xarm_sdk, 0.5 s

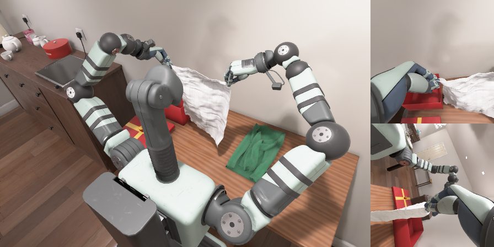R 432 11 382, 6 52 -85, -57 72 40, 0, tips 11 39 105, 18 41 105, 4 43 107, -10 38 103. L 429 287 384, 22 -53 -82, -93 -38 0, 0, tips 13 -38 104, 18 -43 106, 4 -39 106, -10 -38 103. Base. Camera -204 -329 863, 54 50 -67, 59 -80 -11
right.set_servo_cartesian([431.5, 10.9, 381.9, 155.1, 19.9, -150.3])
right.set_gripper_position(0)
right.move_thumb(10.9, 38.8, 104.6)
right.move_index(17.9, 40.9, 105.1)
right.move_middle(3.5, 43.2, 107.0)
right.move_ring(-10.5, 38.5, 102.5)
left.set_servo_cartesian([428.7, 287.4, 384.2, -180.0, -34.8, -67.7])
left.set_gripper_position(0)
left.move_thumb(13.2, -37.8, 103.9)
left.move_index(18.1, -43.3, 105.8)
left.move_middle(3.6, -38.7, 105.6)
left.move_ring(-10.2, -37.8, 102.6)
base.move(0.0, 0.0, 0.0)

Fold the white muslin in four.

right.set_servo_cartesian([431.4, 11.0, 382.0, 155.1, 19.9, -150.3])
right.set_gripper_position(4)
right.move_thumb(17.7, 71.4, 86.3)
right.move_index(15.6, 22.1, 95.1)
right.move_middle(4.5, 29.4, 99.7)
right.move_ring(-10.5, 39.2, 101.7)
left.set_servo_cartesian([428.7, 287.3, 384.2, -180.0, -34.8, -67.7])
left.move_thumb(17.1, -67.2, 86.6)
left.move_index(15.7, -24.3, 96.4)
left.move_middle(4.2, -28.4, 99.7)
left.move_ring(-10.2, -37.7, 102.6)
base.move(-0.1, 0.0, 0.0)
